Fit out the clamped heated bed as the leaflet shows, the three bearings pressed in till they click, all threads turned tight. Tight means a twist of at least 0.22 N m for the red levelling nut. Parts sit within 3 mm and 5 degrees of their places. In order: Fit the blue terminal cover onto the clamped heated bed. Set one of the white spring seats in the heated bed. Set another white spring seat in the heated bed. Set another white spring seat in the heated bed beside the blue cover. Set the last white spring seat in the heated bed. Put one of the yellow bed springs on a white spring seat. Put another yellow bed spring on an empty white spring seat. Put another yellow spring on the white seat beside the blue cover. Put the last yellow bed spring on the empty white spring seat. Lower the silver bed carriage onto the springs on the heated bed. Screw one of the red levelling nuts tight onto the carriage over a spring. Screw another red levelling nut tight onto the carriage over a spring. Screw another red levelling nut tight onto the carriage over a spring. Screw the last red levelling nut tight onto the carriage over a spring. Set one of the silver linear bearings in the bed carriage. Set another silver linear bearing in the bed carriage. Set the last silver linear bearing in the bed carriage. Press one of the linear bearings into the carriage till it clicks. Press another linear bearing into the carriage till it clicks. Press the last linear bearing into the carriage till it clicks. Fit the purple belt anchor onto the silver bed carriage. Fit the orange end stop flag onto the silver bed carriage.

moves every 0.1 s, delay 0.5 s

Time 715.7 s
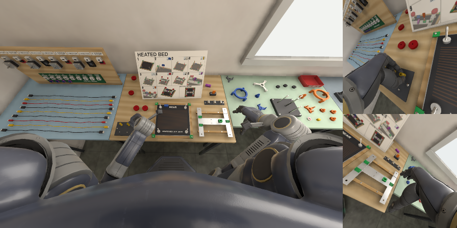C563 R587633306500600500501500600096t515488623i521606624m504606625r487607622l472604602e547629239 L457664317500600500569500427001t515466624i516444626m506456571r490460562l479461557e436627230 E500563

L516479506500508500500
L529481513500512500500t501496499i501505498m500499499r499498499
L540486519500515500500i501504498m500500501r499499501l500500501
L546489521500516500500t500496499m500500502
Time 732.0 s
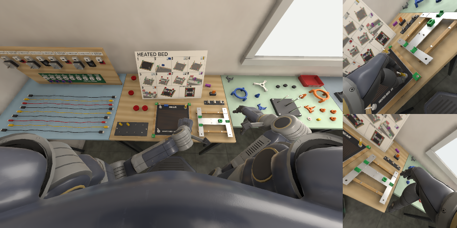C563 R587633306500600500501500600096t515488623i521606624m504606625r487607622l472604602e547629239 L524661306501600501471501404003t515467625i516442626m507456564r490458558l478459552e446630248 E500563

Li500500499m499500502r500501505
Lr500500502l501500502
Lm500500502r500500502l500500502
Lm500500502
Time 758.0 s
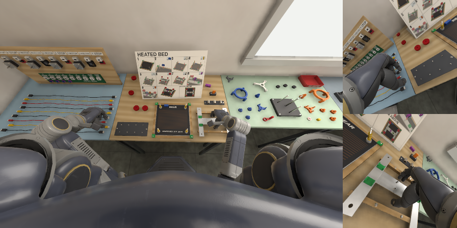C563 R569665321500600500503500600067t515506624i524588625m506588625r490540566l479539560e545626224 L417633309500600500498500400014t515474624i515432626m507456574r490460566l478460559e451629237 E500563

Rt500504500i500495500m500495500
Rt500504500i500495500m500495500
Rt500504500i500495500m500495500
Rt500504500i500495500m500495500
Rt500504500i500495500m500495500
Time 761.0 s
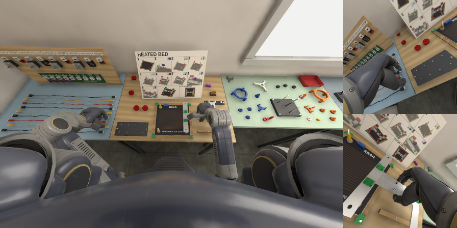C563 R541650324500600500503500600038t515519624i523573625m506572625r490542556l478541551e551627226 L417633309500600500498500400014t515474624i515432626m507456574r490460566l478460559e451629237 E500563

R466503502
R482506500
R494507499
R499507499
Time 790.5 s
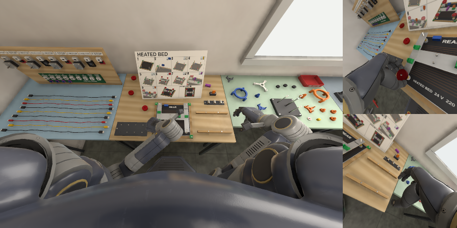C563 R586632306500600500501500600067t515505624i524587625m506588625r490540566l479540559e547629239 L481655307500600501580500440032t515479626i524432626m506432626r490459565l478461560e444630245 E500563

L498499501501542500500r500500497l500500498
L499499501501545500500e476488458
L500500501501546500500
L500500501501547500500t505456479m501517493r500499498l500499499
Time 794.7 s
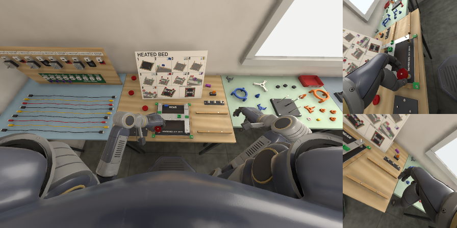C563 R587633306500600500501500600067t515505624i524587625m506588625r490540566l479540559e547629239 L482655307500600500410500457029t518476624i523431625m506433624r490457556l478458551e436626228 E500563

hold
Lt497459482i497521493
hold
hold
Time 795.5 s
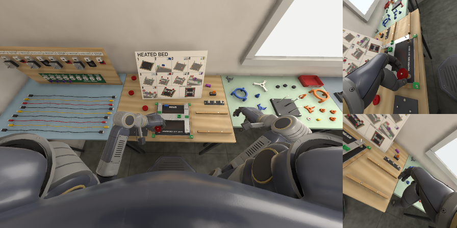C563 R587633306500600500501500600067t515505624i524587625m506588625r490540566l479540559e547629239 L482655307500600500410500457029t517476624i524431625m506433625r490457556l478458551e436627229 E500563

hold
hold
Lt498460483
hold
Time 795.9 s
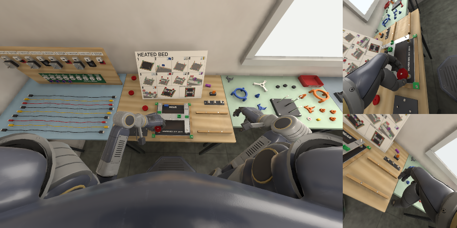C563 R587633306500600500501500600067t515505624i524587625m506588625r490540566l479540559e548629239 L482655307500600500410500457029t516476624i524431625m506433625r490457556l478458551e436627229 E500563

hold
hold
hold
hold
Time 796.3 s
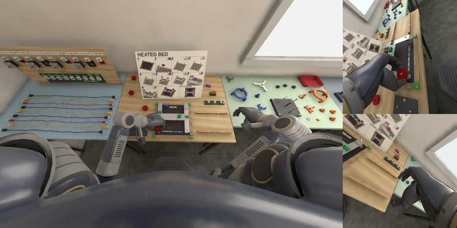C563 R587633306500600500501500600067t515505624i524587625m506588625r490540566l479540559e548629239 L482655307500600500410500457029t515476624i524431625m506433625r490457556l478458551e436627229 E500563

hold
L502499499500512500500
L502500498500524500500
L502500498500529500500
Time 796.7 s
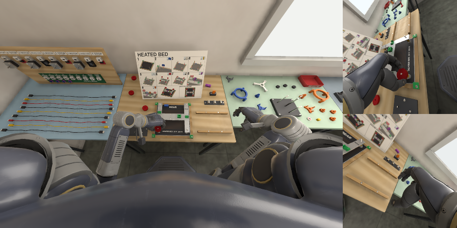C563 R587633306500600500501500600067t515505624i524587625m506588625r490540566l479540559e548629239 L482655307500600500410500457029t514476624i524431625m506433625r490457556l478458551e436627229 E500563

L501499498500527501500
L501499498499517501500
L501499498499507500500
hold
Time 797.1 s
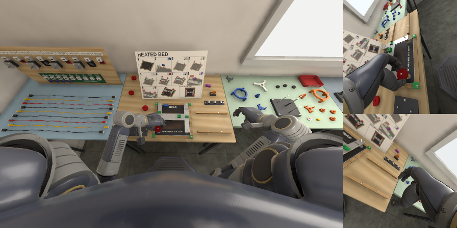C563 R587633306500600500501500600067t515505624i524587625m506588625r490540566l479540559e548629239 L482655307500600500407500463029t514476624i524431625m506433625r490457556l478458551e438627230 E500563

hold
L501500497500518501500
L501500497500532501500
L501500497499524501500
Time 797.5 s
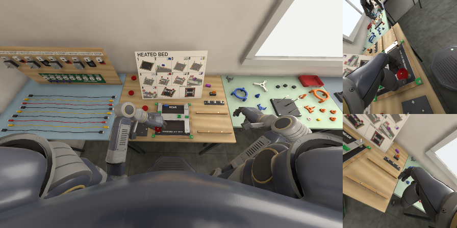C563 R587633306500600500501500600067t515505624i524587625m506588625r490540566l479540559e547629239 L482655307500600501400500495029t514476624i523430625m506433625r490457556l478458551e445629239 E500563

L501500497499510501500
hold
hold
L499500497t498478493i499511497m501507497
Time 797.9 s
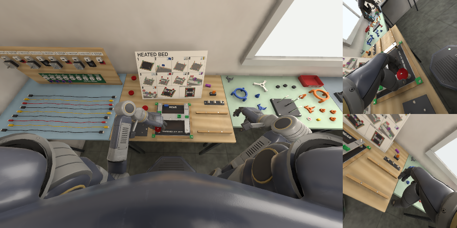C563 R587633306500600500501500600067t515505624i524587625m506588625r490540566l479540559e548629239 L482655307501600501400501506029t514476624i523430625m505433625r490457556l478458551e447630242 E500563

L498500497499499500500t501500500i500501500m500501500
L498500497499480500500t500502500i500499500m500499500
L498500497500458501500t499503500i500498500m500498500
L498500497500448501500t500503500i500496500m500497500
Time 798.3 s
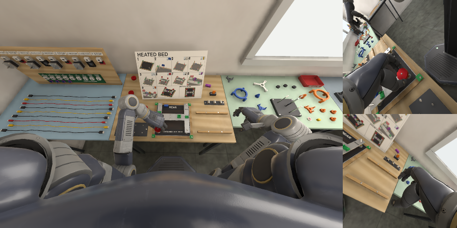C563 R587633306500600500501500600067t515505624i524587625m506588625r490540566l479540559e547629239 L482655307500600501403500526029t515476624i523430625m505433625r490457556l478458551e451630247 E500563

L499500497500447500500t500508500i500492500m500492500r500501502l500501501e457486454
L499500498500450499500t500506500i500494500m501492500r500502506l501502505
L500500499500453499500t500502500i500499500m501493500r500501504l500501504
L500499499500455500500i500502500m501499500r500501503l501502504
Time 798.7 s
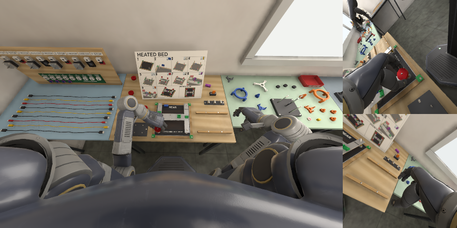C563 R586633306500600500501500600067t515505624i524587625m506588625r490540566l479540559e547629238 L482655307501600500401501513032t515478624i523429625m505432625r490457556l478458551e449630243 E500563

L501499499501456500500t500498500m500502500r500501505l501501504
L501499500501461499500t500493500i500505500m500506500r500501506l501501505
L500498501501478499500t500488500i500512500m500512500
L499499502t500488500i500512500m500512500
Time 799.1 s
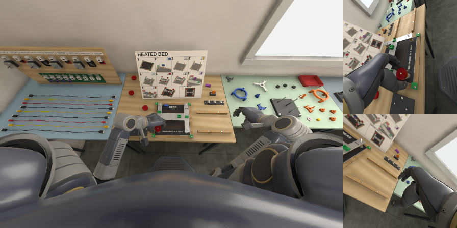C563 R587632306500600500501500600067t515505624i524587625m506588625r490540566l479540559e548629239 L482655307499600500420499440046t515484624i523422625m505424625r490459558l478459552e432625226 E500563

L499500501500501501500t500498500i500500499m500500499
Lt502479494i499506498m500505497r500499498l500499498
L499501500500501500500t504462485i498514495m499513494r500500497l501500497
Lt505456479i498520493m499518492r500500497l501500497
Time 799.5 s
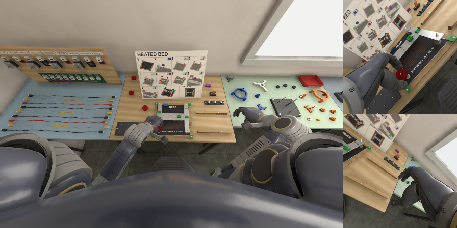C563 R587632306500600500501500600067t515505624i524587625m506588625r490540566l479540559e547629239 L482655307500600500472500404042t515482624i523425625m506424625r490460564l479461558e430622220 E500563

L500500501501502500500t504458480r500500497l501500497
L500500501500506500500t504456480i497523493m500521492r500500497
L500500501500519500500r500500497l500500498
L500500501500531500500r500500497l500500498
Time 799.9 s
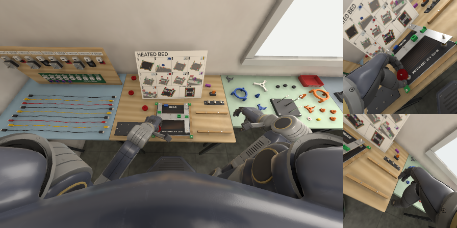C563 R587632306500600500501500600067t515505624i524587625m506588625r490540566l479540559e547629239 L482655307500600500476500403033t515478625i524430625m506430625r490460566l479461559e430623221 E500563

L500500500500536500500t502456479m499519492l500499498
L501500500501532500500t498456479r500499497l500499498
L502500500501519499500t494458480i498522492m500517493l500499498
Lt490459480
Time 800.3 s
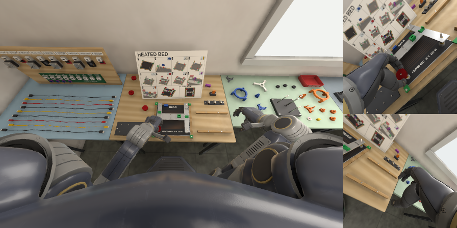C563 R587632306500600500501500600067t515505624i524587625m506588625r490540566l479540559e547629240 L482655307500600500472500404030t516475624i524431625m506431624r490460562l479461556e430622221 E500563

L502499499500502500500t488459481m501515494r500499499l500499499
hold
Lt486459481i498521493r499499499l500499499
L501499499500506500500t485460481i498520493m501514494r499499499
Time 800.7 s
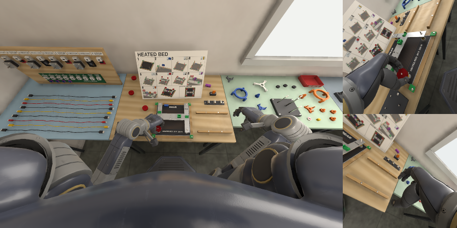C563 R587632306500600500501500600067t515505624i524587625m506588625r490540566l479540559e548629239 L482655307499600500432500427026t526474624i523431625m505434624r490460559l479460553e431623222 E500563

L501500499500521500500t484461482
L502500499500530500500
L501499499500520500500t484461482i498519494r500499500
L500499500500508499500t485461482i498518494
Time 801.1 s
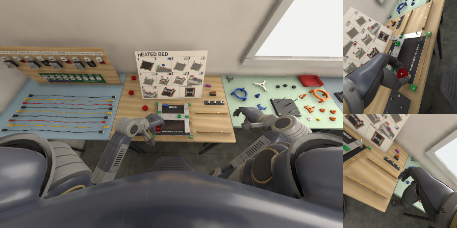C563 R587632306500600500501500600067t515505624i524587625m506588625r490540566l479540559e548629239 L482655307500600500428500430026t527474624i524432625m505435624r490458557l478459551e431624223 E500563

Lt488461482
Lt488461482
L500500501501506501500
L500500501501520501500
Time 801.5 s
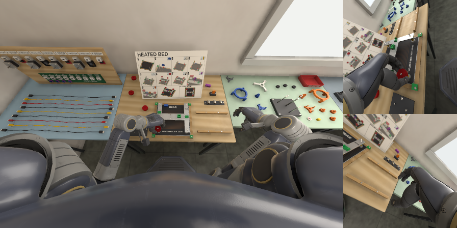C563 R587632306500600500501500600067t515505624i524587625m506588625r490540566l479540559e547629239 L482655307500600500414500450026t525474624i524432625m505433624r490458556l478458551e434626228 E500563

L500500501500529500500
L500499501500520500500
L500499501500508500500
Lt486460482m500517493
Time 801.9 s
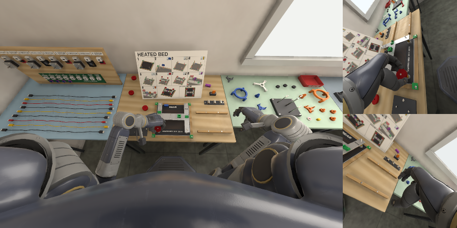C563 R587632306500600500501500600067t515505624i524587625m506588625r490540566l479540559e547629240 L482655307501600500411500455027t521475624i525433625m506432625r490457556l478458551e435626229 E500563

hold
Lt490472490i498512497m500512496
L499500501t497494498i500503499m501503499
L498500501t500501500i500499500m501499500
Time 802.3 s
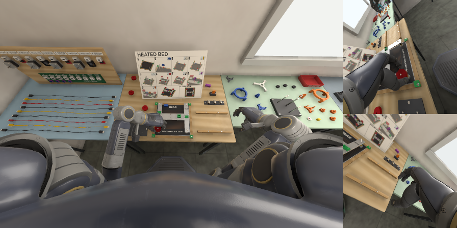C563 R587632306500600500501500600067t515505624i524587625m506588625r490540566l479540559e547629239 L482655307500600500402500481027t524474624i525433625m506432625r490457556l478458551e441629235 E500563

Lt499503500i500498500m501497500
Lt497504500i500497500m500496500
Lt497506500i500496500m500495500r500500501l500500501
Lt493508500i500492500m501493500r500502503l500502504
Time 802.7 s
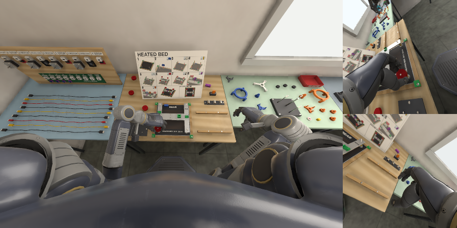C563 R587632306500600500501500600067t515505624i524587625m506588625r490540566l479540559e547629240 L482655307501600500402500482027t524474624i524432625m505432625r490457556l478458551e441629235 E500563

Lt492505500i499495500m501497500r500503504l500501503
Lt494501500i499499500r500503505l501502505
L500494498t496499500r500501506l501500503
L499487499t498501500i500499500m500497500l500499503
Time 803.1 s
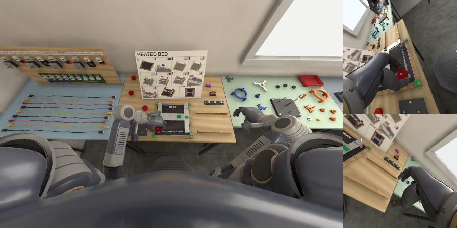C563 R587633306500600500501500600067t515505624i524587625m506588625r490540566l479540559e547629239 L482655307500600500401500483034t525478624i525429625m505429625r490457556l478458551e442629236 E500563

L496484505500497500500t499504500i500496500m500495500r500499503l500500502
L491484513500492500500
L485490523500487500500r500500501
L479499533500484500500l501500501
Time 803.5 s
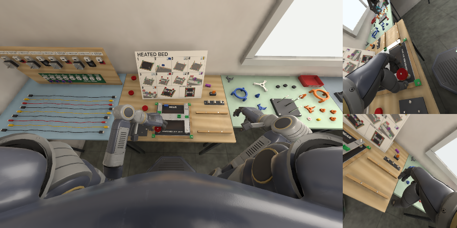C563 R587633306500600500501500600067t515505624i524587625m506588625r490540566l479540559e547629239 L482655307500600500401500484046t517484624i524423625m506424625r490460560l478460555e442629236 E500563

L474505539500483500500l501500501
L473508542500483500500
L472509543501483501500l500501501
L472509543501483501500e518496530
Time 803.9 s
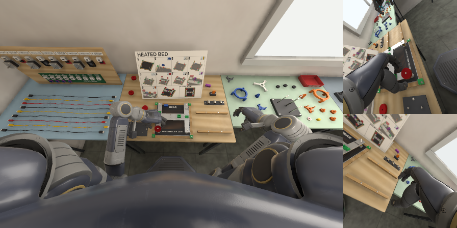C563 R587632306500600500501500600067t515505624i524587625m506588625r490540566l479540559e547629239 L480649310500600500402500478051t515486624i524420625m506420625r490460565l478460558e445629239 E500563

L475509539500483500500
L479510533501485500500
L484511523501490501500
L491511513
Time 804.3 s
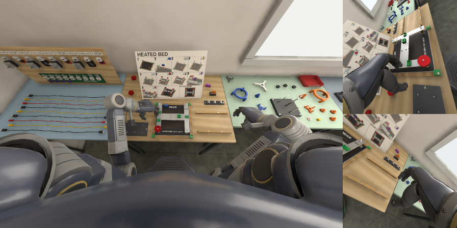C563 R587632306500600500501500600067t515505624i524587625m506588625r490540566l479540559e547629239 L470651327501600499411500454053t515487624i524420625m506419625r490460566l479460559e453630249 E500563

L497510505
L499508500
L500505499
L500502499
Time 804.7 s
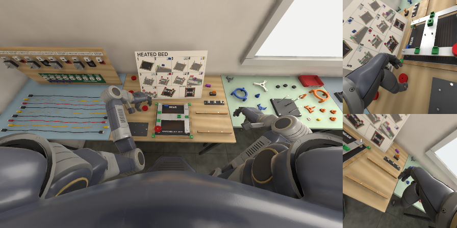C563 R587633306500600500501500600067t515505624i524587625m506588625r490540566l479540559e547629239 L460654343501600499423500436053t515487624i524420625m506419625r490460566l478461560e459628261 E500563

hold
hold
hold
L501507499500499500500
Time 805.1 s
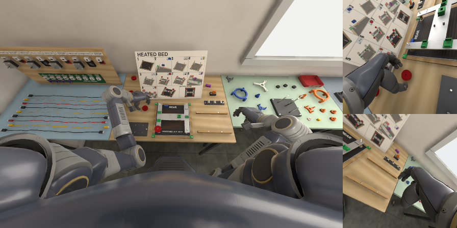C563 R587632306500600500501500600067t515505624i524587625m506588625r490540566l479540559e547629239 L457660348500600500427500431053t515487624i524420625m506419625r490460566l478461560e460627263 E500563

L502514499
L502515499
L501513499
L500507499
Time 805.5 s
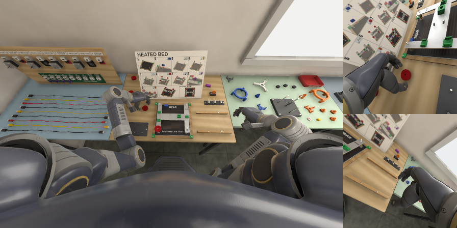C563 R587633306500600500501500600067t515505624i524587625m506588625r490540566l479540559e547629239 L457660348500600500427500431053t515487624i524420625m506419625r490460566l478461560e460627263 E500563

hold
hold
Lt500494500i500505500m500505500
L500500499
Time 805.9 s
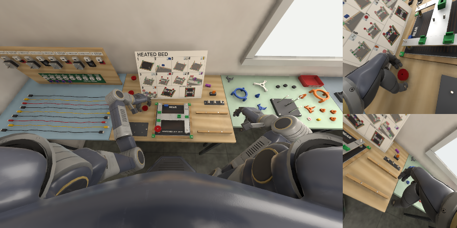C563 R587632306500600500501500600067t515505624i524587625m506588625r490540566l479540559e547629239 L457666348500600500428500431053t515487624i524420625m506419625r490460566l478461560e459628261 E500563

Li500505500
Lt500496500i500505500m500504500
Lm500504500
Lt499497500i500504500m500504500
Lt499497500i500504500m500504500
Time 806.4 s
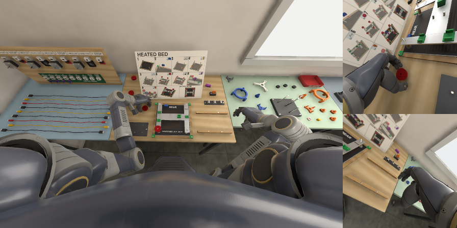C563 R587632306500600500501500600067t515505624i524587625m506588625r490540566l479540559e547629239 L457667348500600500428500431047t515485624i524422625m506422625r490460566l478461560e459628261 E500563

Lt500497500i500504500m500504500
Lt500501500i500505500m500501500
Lt500497500i500501500
Lt501491499i499503499m500503499r500499498l501499498
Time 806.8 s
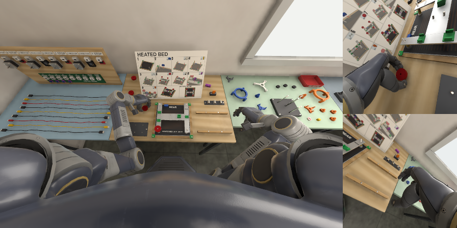C563 R587633306500600500501500600067t515505624i524587625m506588625r490540566l479540559e547629239 L457667348500600500428500431037t516480624i524428625m506427625r490460566l478461560e459628261 E500563

Lt501485497i499505498m500506498r500500497
Lr500500497l501500497
Lt501486497i499508498m500507498r500500497l500500497
Lr500500497
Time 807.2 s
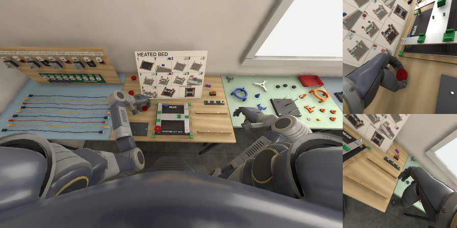C563 R587633306500600500501500600067t515505624i524587625m506588625r490540566l479540559e547629239 L457667348500600500428500431035t515480624i524431626m506429625r490460566l478461560e459628261 E500563

Lr500500497l500500498
Lr500500497l501499498
L500497499
L500492499r500499497l500499498
L500481499501502500500
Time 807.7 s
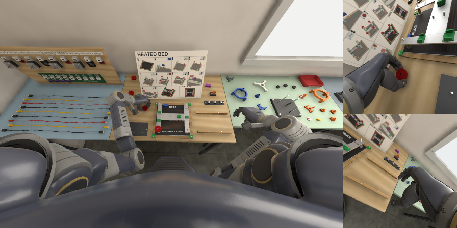C563 R587633306500600500501500600067t515505624i524587625m506588625r490540566l479540559e547629239 L457667348500600500428500431032t515477624i524431625m506430625r490460562l479460556e459628261 E500563

L500469499501503500500
L506462495500505500500r500499499l500499498
L518460489499507500500
L530468481499508500500e506500497
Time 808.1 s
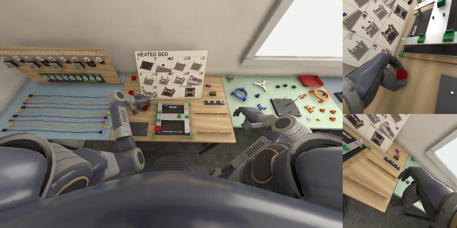C563 R587632306500600500501500600067t515505624i524587625m506588625r490540566l479540559e547629239 L457666348500600500428500431032t515477624i524431625m506430625r490460559l479459554e459628261 E500563

L539483475500508500500r499499499e502503483
L543494472500507499500
L545498471500507499500
L545499471500507500500
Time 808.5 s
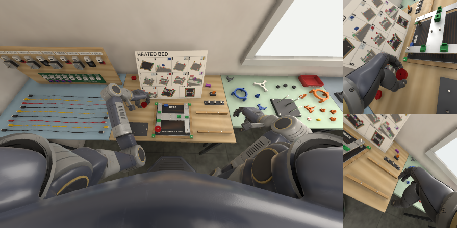C563 R587632306500600500501500600067t515505624i524587625m506588625r490540566l479540559e547629239 L458655347500600501425500434032t515477624i524431625m506430625r490459557l478459552e460627264 E500563

L545499471500506500500
L545499472500506499500
L545499472500506499500
L544499471500507499500
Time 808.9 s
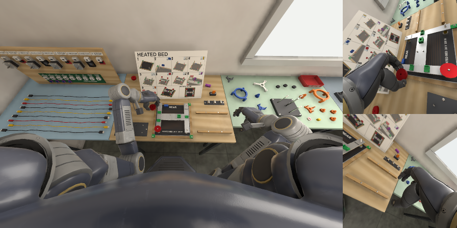C563 R587633306500600500501500600067t515505624i524587625m506588625r490540566l479540559e547629239 L477646336500600501417500445032t515477624i524431625m506430625r490458556l478458551e459628258 E500563

L544499471500507500500
L544499472499506500500
L543500473500507499500
L534503478500506499500
